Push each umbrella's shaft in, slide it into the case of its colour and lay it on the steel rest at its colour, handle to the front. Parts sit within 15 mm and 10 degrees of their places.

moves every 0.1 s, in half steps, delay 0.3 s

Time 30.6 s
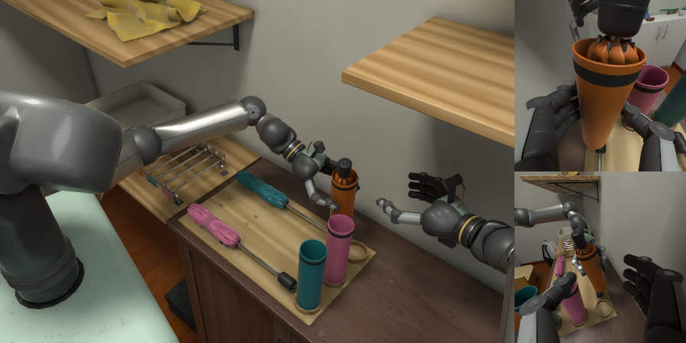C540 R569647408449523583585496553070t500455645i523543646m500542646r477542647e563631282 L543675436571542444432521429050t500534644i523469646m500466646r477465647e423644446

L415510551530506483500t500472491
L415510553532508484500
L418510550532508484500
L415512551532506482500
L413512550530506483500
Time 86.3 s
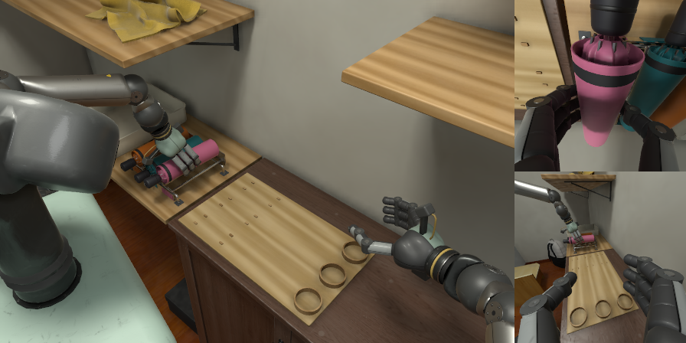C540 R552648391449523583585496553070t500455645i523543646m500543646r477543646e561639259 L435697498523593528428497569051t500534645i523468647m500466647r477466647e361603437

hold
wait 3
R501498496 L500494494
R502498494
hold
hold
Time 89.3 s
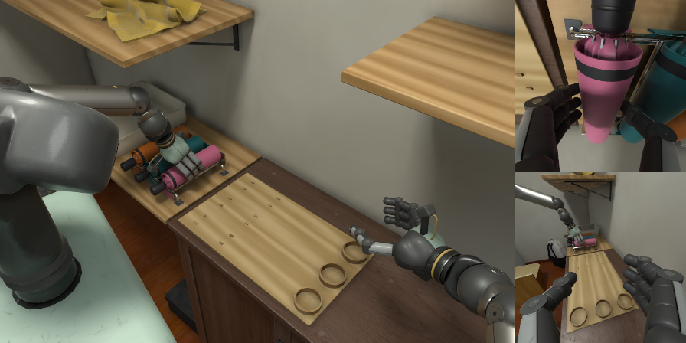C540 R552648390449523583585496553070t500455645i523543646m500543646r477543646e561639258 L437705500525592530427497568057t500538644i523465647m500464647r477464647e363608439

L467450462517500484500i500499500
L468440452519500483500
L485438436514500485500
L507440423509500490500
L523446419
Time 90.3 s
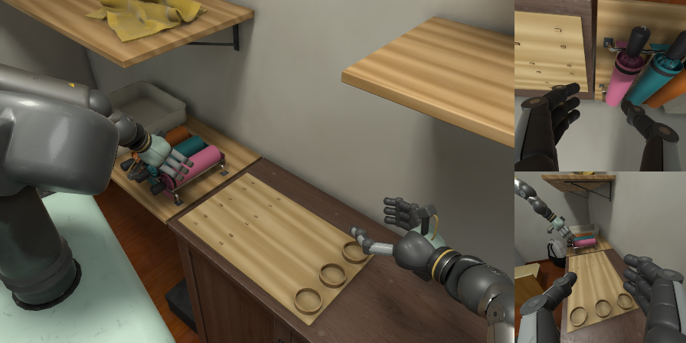C540 R552648390449523583585496553070t500455645i523543646m500543646r477543646e561640258 L436680474537582544426497568062t500541645i523462647m500461647r477461647e351578419

hold
hold
hold
L499498498
hold
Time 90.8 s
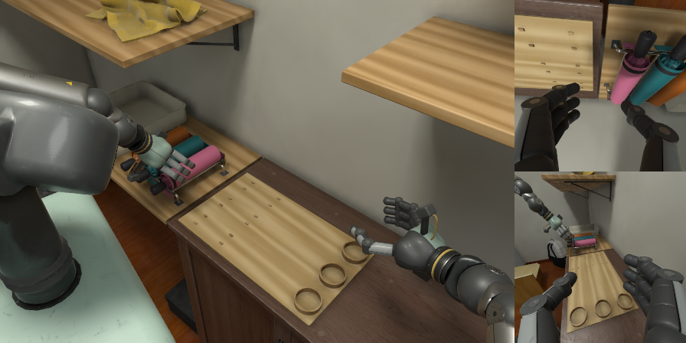C540 R552648391449523583585496553070t500455645i523543646m500543646r477543646e561640258 L437679471537582544427497568062t500541645i523462647m500461647r477461647e350577418

hold
hold
hold
hold
hold
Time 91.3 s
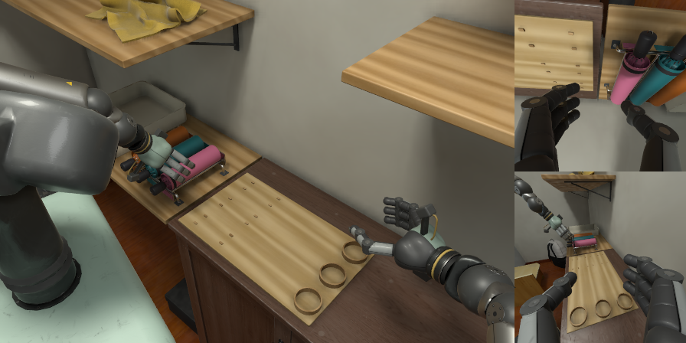C540 R552648390449523583585496553070t500455645i523543646m500543646r477543646e561640258 L437679471537582544427497568062t500541645i523462647m500461647r477461647e350577418

done
